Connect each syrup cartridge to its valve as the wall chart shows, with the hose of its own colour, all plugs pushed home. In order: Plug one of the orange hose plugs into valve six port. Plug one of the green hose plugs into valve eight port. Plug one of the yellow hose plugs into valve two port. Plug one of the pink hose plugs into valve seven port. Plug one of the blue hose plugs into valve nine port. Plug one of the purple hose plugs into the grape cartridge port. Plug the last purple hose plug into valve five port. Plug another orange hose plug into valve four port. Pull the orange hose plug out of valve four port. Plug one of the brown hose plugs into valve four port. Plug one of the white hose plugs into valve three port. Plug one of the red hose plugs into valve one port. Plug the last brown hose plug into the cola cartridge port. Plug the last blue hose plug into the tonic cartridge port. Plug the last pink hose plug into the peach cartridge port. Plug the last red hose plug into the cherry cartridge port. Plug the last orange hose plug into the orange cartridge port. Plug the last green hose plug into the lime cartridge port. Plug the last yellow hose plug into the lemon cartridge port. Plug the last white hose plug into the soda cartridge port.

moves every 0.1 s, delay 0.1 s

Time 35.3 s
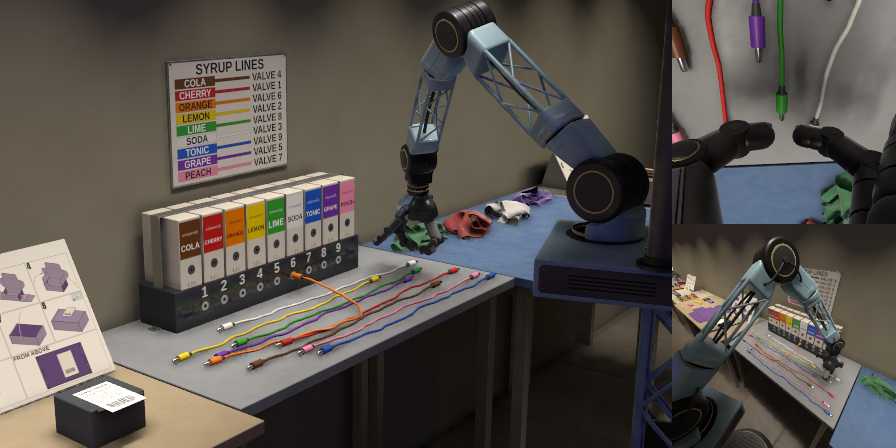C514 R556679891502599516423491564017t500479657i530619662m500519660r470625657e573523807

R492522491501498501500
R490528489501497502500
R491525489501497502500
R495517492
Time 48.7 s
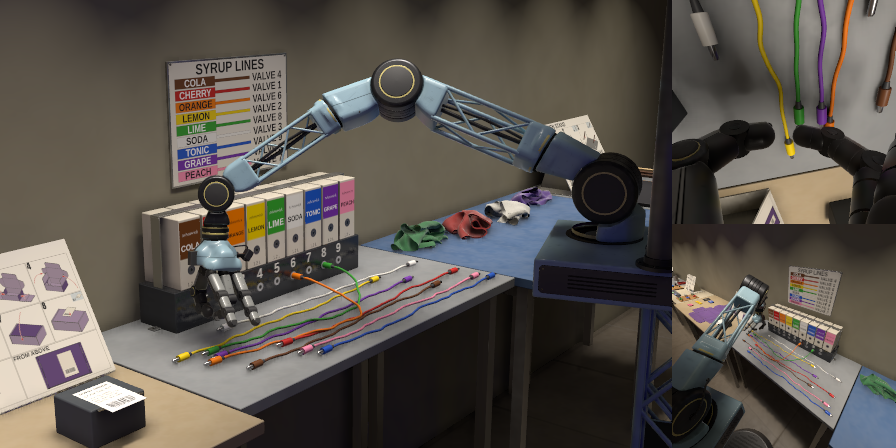C514 R428678746497598483565489424017t500479658i530623659m500519660r470625657e533556778

R472502459501486502500
R480502471501490501500
R490500486
R497500495500499501500
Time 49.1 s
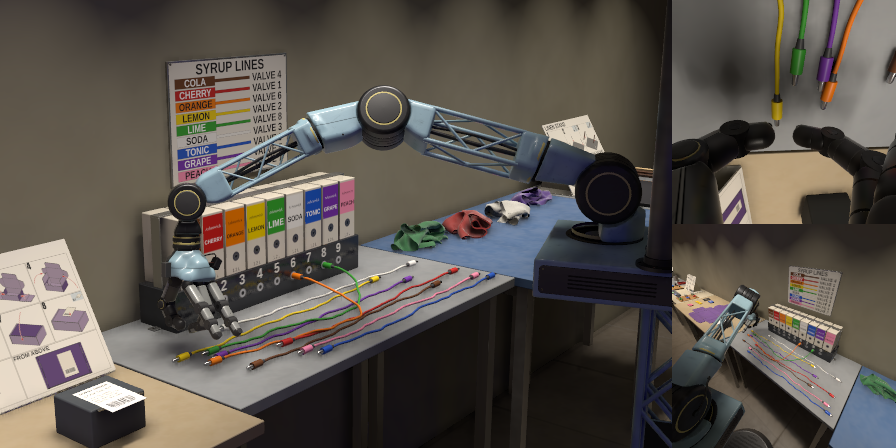C514 R417679731499599484577491437017t500479658i530623659m500519660r470625657e524569764

hold
hold
R502509503
R504519508499500499500
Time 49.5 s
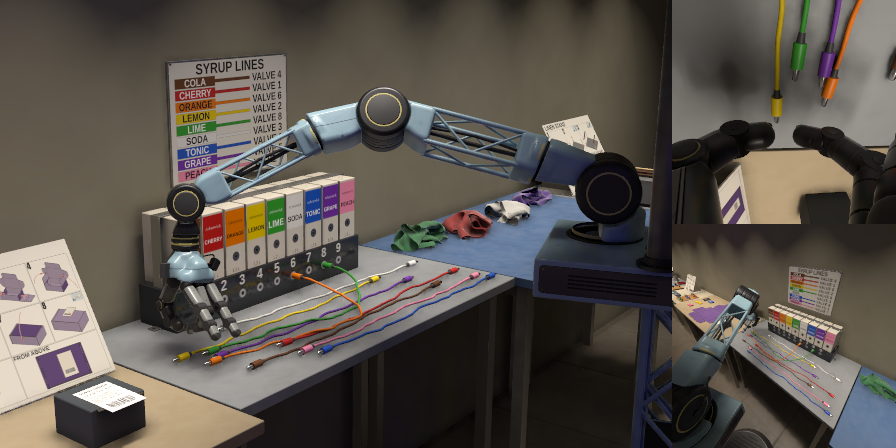C514 R416679730498599484578491437017t500479658i530623659m500519660r470625657e524570763

R506527512499500498500
R506529512499500498500
R505522509500499498500
R503512505
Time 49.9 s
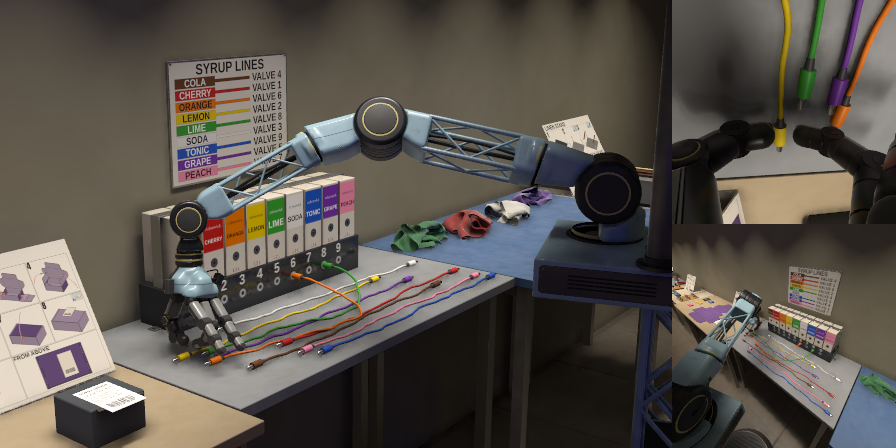C514 R419690735501598483577489438017t500479658i530623659m500519660r470625657e523576766

R501504502500500500500
hold
R500500500
hold
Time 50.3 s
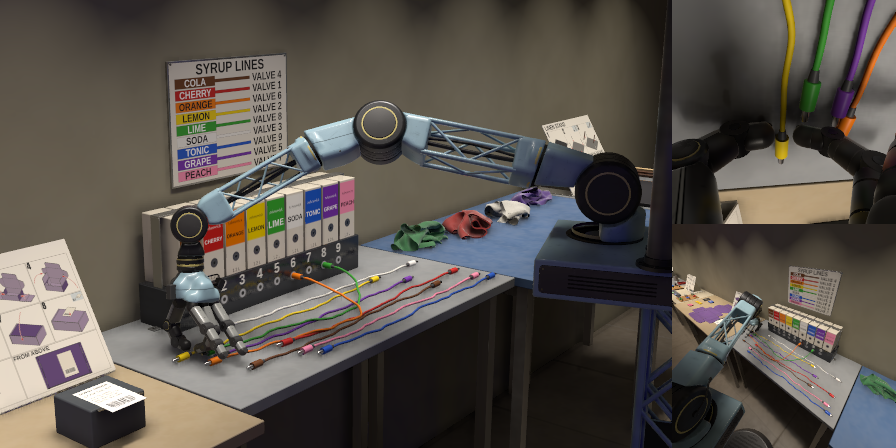C514 R419692736501598483578488438017t500479658i530623659m500519660r470625657e523578766

hold
R500501500500499500500
R500502500500499499500
R500503500
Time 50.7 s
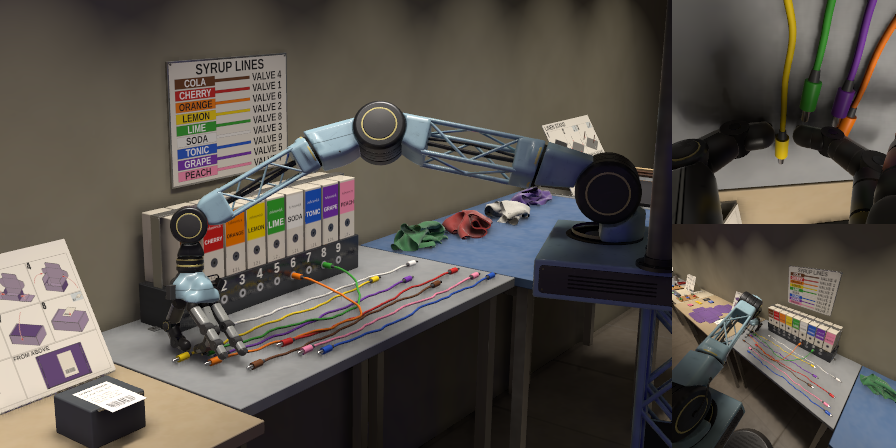C514 R419693736501599483578488439017t500479658i530623659m500519660r470625657e522578766

R500502500
R500502500
R500502500
R500502500
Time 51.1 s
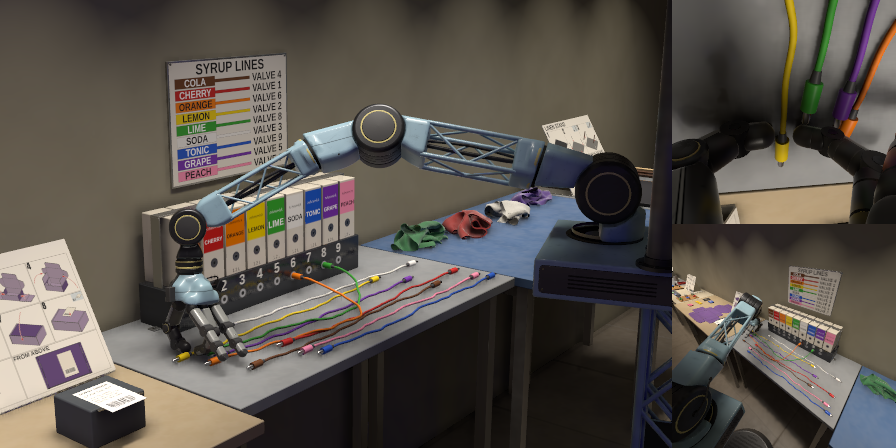C514 R419694735502598483578488439017t500479658i530623659m500519660r470625657e522580766

R500502501
hold
R500502500
R501502500
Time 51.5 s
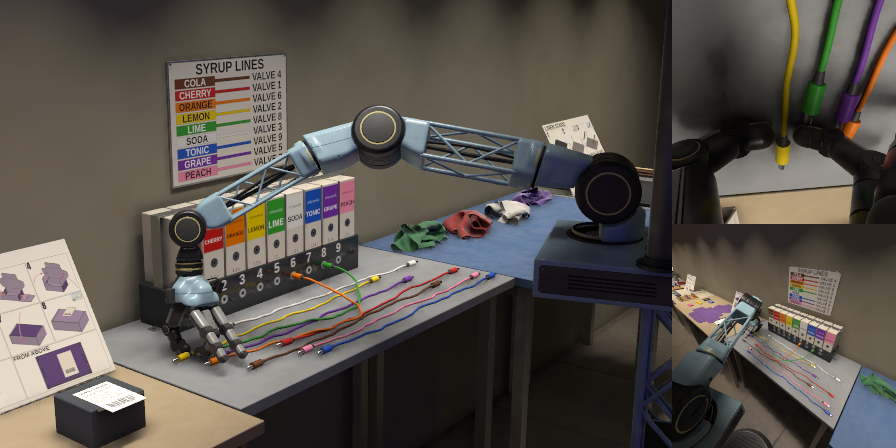C514 R419695736502598483578488439017t500479658i530623659m500519660r470625657e522580766

Rt500501500i500502498m500498500
Rt500504501m500495500
hold
Rt500504501m500495500
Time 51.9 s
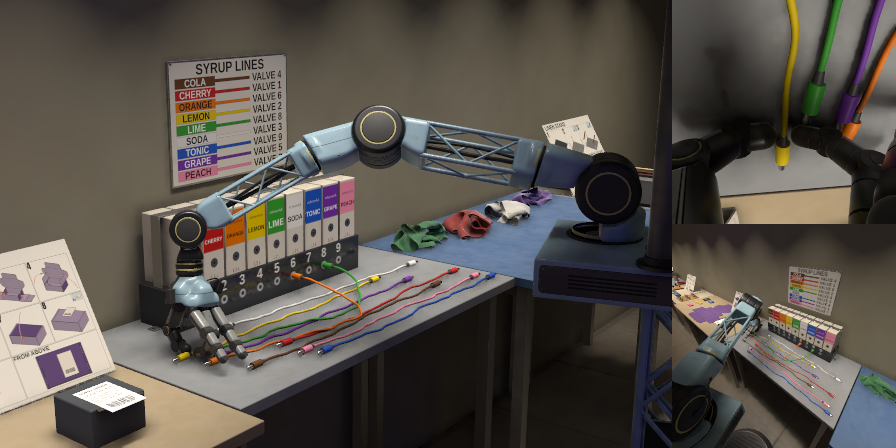C514 R419695736502599483578488439012t500481657i530622660m500516660r470625657e522580766

Rt500503501m500495500
Rt500503500m500495500
Rt500503500m500495500
Rt500504500m500495500
